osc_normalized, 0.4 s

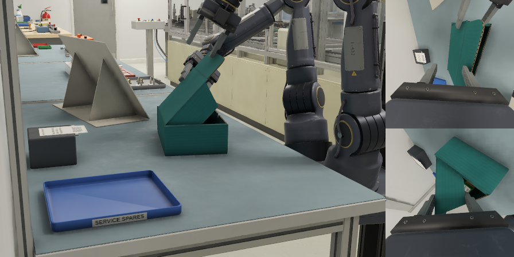R 438 -143 140, 45 77 -44, -70 0 -71, 70. L 430 -33 269, 50 0 -87, -87 0 -50, 62. Base. Camera 670 1343 397, -15 -96 -25, -99 15 0

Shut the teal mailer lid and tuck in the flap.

[0.000, 0.000, 0.000, 0.000, 0.000, 0.000, -0.17, -0.165, 0.013, -0.206, 0.004, 0.002, -0.017, -0.08, 0.000, 0.000, 0.000]
